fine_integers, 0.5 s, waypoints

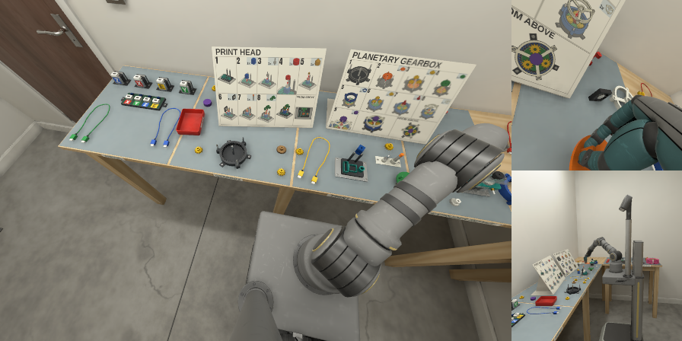R 501 -422 83, 0 -1 -100, 78 -63 0, 0, tips 13 31 104, 14 46 105, 5 38 53. Base. Camera 3 170 686, 46 9 -89, 19 -98 0
50110,-42161,8251,28278,13529,-41,0,1273,3133,10411,1427,4578,10510,540,3790,5330,0,0,0

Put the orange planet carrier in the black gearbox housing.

53736,-30594,14141,26238,16992,-312,0,1473,4233,10011,1560,3642,10151,540,3808,5280,-1,16,0
